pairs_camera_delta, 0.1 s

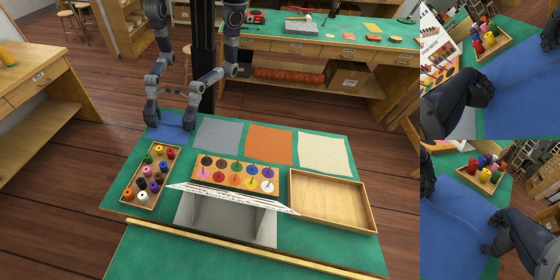R -314 -107 1150, 11 67 73, -22 73 -64, 52, tips 15 13 124, 21 80 125, 4 80 125, -12 80 122, -28 83 109. L -136 -73 1124, -13 63 76, 22 -73 64, 0, tips 15 -48 120, 21 -58 125, 4 -56 124, -12 -55 122, -28 -57 109. Base. Camera 836, 0 -64 -77

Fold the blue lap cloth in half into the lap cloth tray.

R: position x=+1 y=+2 z=+1 thumb thumb_x=+0 thumb_y=+0 thumb_z=+0 index index_x=+0 index_y=+0 index_z=+0 middle middle_x=+0 middle_y=+0 middle_z=+0 ring ring_x=+0 ring_y=+0 ring_z=+0 little little_x=+0 little_y=-1 little_z=-1 | L: position x=+0 y=+0 z=+0 thumb thumb_x=+4 thumb_y=-21 thumb_z=-11 index index_x=-1 index_y=+17 index_z=-7 middle middle_x=+0 middle_y=+6 middle_z=-2 ring ring_x=+0 ring_y=+1 ring_z=+0 little little_x=+0 little_y=+0 little_z=+0 | base forward=+0 left=+0 turn_left=+0.0
